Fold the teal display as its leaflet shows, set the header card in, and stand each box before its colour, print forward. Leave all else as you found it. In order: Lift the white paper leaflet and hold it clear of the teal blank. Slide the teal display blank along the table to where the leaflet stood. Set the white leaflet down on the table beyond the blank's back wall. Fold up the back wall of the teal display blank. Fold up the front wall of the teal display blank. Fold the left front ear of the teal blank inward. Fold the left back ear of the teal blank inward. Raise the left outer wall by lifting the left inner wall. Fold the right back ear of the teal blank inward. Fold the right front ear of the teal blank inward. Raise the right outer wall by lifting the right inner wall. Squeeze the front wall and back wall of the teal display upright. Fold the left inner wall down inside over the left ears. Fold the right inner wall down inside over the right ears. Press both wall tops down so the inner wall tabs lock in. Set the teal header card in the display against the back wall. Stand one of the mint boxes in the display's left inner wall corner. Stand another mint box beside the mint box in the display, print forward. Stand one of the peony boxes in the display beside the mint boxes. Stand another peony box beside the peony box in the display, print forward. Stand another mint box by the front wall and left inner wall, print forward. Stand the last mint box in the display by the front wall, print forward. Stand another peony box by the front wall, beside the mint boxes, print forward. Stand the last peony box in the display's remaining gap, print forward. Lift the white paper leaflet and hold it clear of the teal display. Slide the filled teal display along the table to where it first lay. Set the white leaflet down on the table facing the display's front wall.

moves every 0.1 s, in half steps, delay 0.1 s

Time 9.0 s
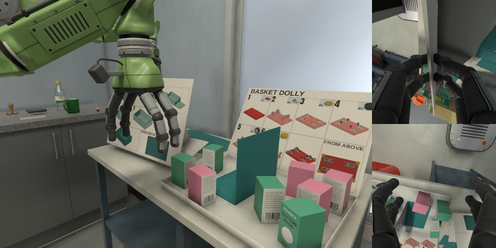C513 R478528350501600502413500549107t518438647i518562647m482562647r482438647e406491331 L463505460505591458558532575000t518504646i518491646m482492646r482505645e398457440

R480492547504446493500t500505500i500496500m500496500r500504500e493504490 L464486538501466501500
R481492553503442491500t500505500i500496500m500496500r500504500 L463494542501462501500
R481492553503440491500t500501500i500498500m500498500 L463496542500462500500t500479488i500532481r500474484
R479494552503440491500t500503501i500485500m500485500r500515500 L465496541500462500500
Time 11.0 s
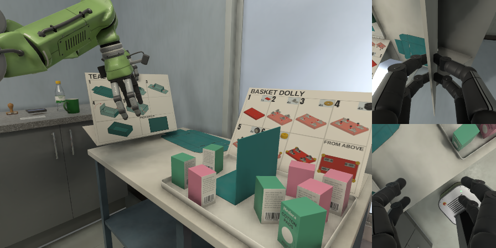C513 R459522410523595521524515404090t518447647i518552647m482552647r482448647e415492332 L436503506543590496438533572000t519503646i518491646m482492646r482505645e371477447

R482492549492444482500
R486494539494456486500
R490496526497468489500
R492496517497476492500 Li500533479
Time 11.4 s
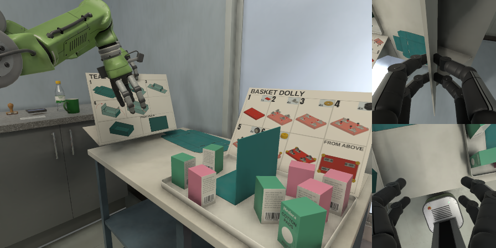C513 R456521419526593524557505418090t518447647i518552647m482552647r482448647e416492336 L436503506544590497437533571000t519503646i518491646m482492646r482505645e371477447

R492496514498482493500
R495496514498484493500
R495498511497484494500
R497498506
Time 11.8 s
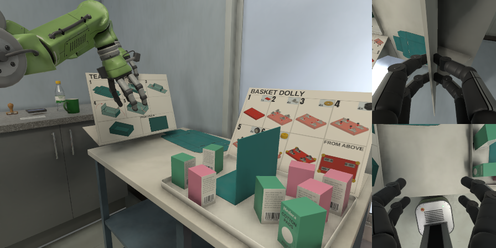C513 R455520423528593525568500426090t518447647i518552647m482552647r482448647e417491338 L436503506544590497437533571000t519503646i518491646m482492646r482505645e371477447

hold
hold
hold
hold
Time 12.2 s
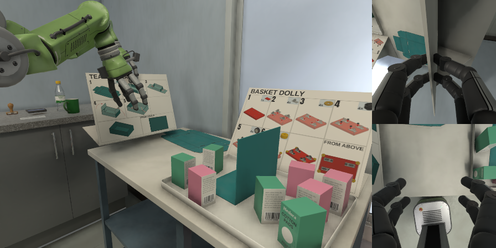C513 R455520423527593525568500427090t518447647i518552647m482552647r482448647e417491339 L436503506544590497437533571000t519503646i518491646m482492646r482505645e371477447

hold
R498498496 L501496496
R497498494
R498498496 Lm500530481r500475485
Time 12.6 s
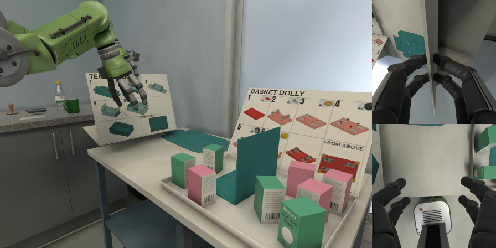C513 R455520423527593525568500427090t518447647i518552647m482552647r482448647e417491338 L436503506544590497437533571000t519503646i518491646m482492646r482505645e371477447

hold
hold
hold
R500498497500498500500 L494496497
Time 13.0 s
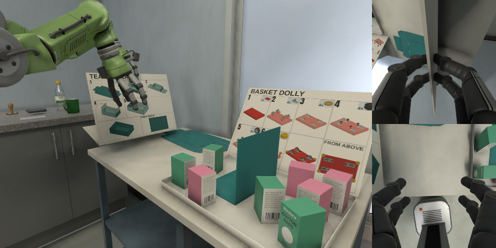C513 R455520423527593525568500427090t518447647i518552647m482552647r482448647e417491338 L436503506544590497437533571000t519503646i518491646m482492646r482505645e371477447

L487496499 B502498498
L480496501500498500500 B504496497
R500500497 L479496502 B505494496
L476498502 B505493495
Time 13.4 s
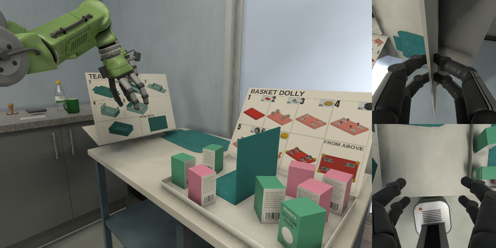C513 R457520422528593525568500427090t518447647i518552647m482552647r482448647e419491338 L435503506544590497437533571000t519503646i518491646m482492646r482505645e372478447

L469498501500498500500 B506492494
L460496502500496500500 B508491493
L455496505 B509490493
L453498504499498501500i500534478 B509489492
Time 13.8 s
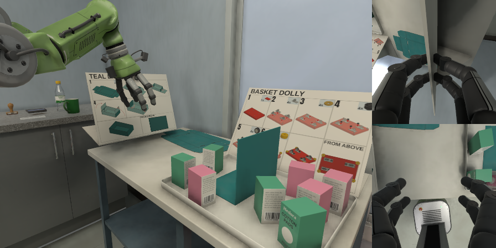C513 R464520420528593525567500426090t518447647i518552647m482552647r482448647e423491337 L435503506544590497438533571000t519503646i518491646m482492646r482505645e375479446

L452498506499496501500 B509488492
L449496506500496500500 B510488491
L448496505500496500500 B510488491
L449496504 B510488491
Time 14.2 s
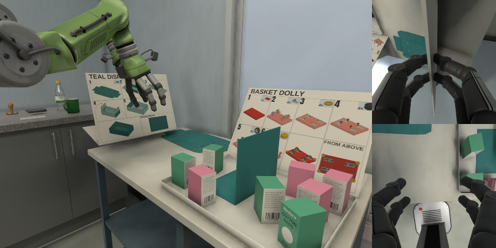C513 R473520417528593524565500424090t518447647i518552647m482552647r482448647e430491335 L435503506544590497437533570000t519504646i518491646m482492646r482505645e379481445

L449496505500498500500 B510488491
L451496506500496500500 B509488492
L454498506 B509489492
L456496503500498500500 B508490493
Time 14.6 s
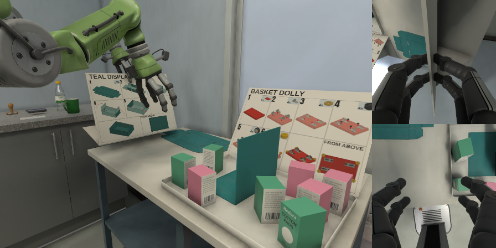C513 R481520414529593523563500422090t518447647i518552647m482552647r482448647e436491333 L435503506544590497437533571000t519503646i518491646m482492646r482505645e383482444

L462496503500498500500 B507491493
L466498504500496500500 B506492494
L472496501 B506494495
L477496500 B505495497
